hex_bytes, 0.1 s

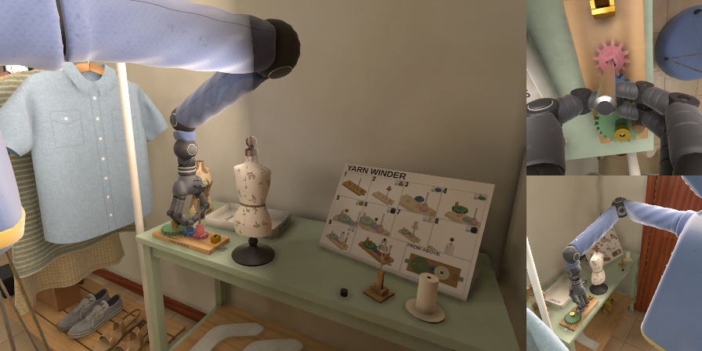R -259 404 962, 0 100 -1, -67 -1 -74, 4, tips 0 -16 158, 15 8 159, -15 14 160. Base. Camera 469, 0 24 97, 100 1 0

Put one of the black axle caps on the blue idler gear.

7FF7FF823800800800FFF800800800800800800800800800800800800
